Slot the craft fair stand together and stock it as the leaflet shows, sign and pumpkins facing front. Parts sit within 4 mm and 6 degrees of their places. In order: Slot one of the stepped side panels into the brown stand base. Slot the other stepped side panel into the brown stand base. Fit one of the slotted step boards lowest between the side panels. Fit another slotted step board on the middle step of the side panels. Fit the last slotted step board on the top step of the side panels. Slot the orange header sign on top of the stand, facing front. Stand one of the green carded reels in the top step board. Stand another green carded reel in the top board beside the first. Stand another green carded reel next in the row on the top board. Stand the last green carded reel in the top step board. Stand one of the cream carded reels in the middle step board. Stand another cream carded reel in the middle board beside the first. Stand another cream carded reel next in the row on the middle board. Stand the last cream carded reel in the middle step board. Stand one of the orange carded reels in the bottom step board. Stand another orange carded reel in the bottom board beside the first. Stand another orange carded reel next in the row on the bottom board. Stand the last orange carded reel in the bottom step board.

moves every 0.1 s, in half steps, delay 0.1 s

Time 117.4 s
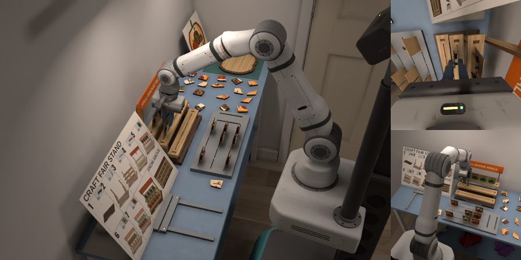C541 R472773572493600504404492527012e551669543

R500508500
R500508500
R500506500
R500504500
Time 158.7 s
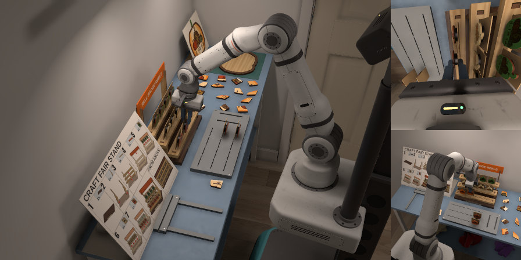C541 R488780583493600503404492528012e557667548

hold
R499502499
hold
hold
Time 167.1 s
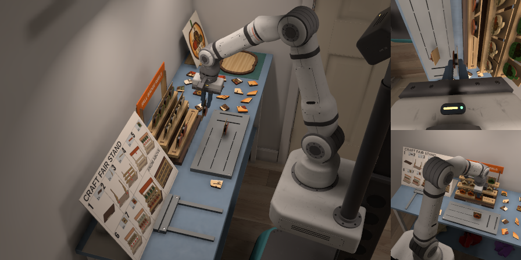C541 R503771596493600503404493528012e569662549

R429542510
R450536507
R470528505
R486518502
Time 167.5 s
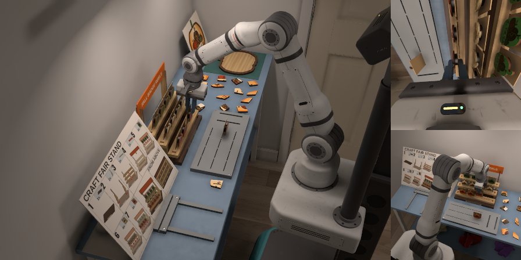C541 R492779597493600504404492528012e559668554

R496514501
hold
hold
hold
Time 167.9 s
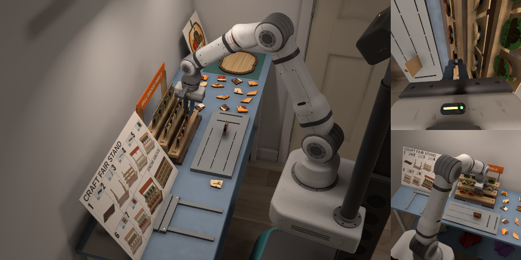C541 R491781598493600504404492528012e558669554

hold
R500500500
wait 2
R501504499
R501508499
R500508500
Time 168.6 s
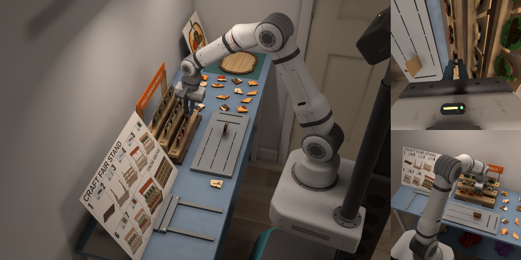C541 R491781598493600504404492528012e558669554

R500504500
R500504500
hold
R500504500
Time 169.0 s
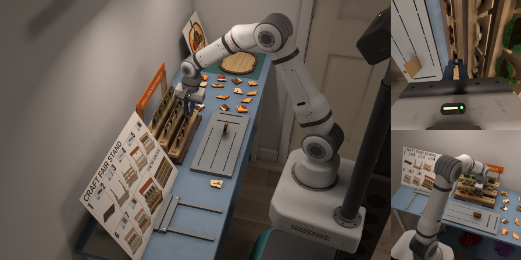C541 R491782598493600504404492528012e557669555

R501504499
R501506499
R500506500
R501508501
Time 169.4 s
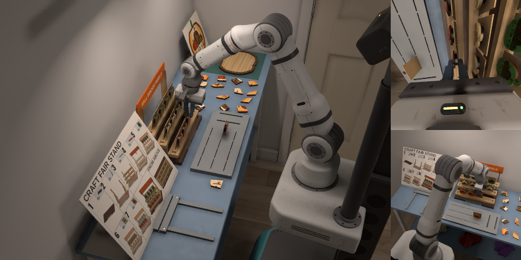C541 R491783597492600504404492528012e557669555

R501508501
R500508500
hold
R500502500
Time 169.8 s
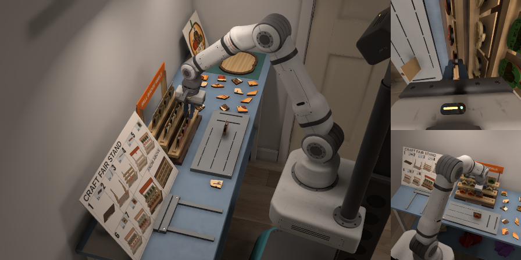C541 R491785598492600504404492528012e556670555

hold
hold
R500500500500500500514
hold
hold
